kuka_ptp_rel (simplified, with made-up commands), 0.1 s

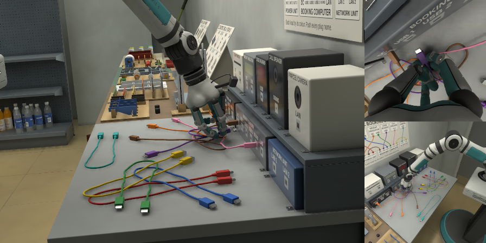R joints -31 59 80 -25 24 -133, 685 320 32, 36 1 -93, -93 -9 -36, 30, tips 0 28 100, 14 -3 148, 12 17 147, -12 17 147, -14 -6 149. Torso joints 710. Base. Camera 522 -1011 379, 4 97 -23, 100 -6 -7

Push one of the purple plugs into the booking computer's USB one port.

PTP_REL {A1 0.21, A2 0.53, A3 -0.96, A4 -0.22, A5 0.01, A6 -0.81}
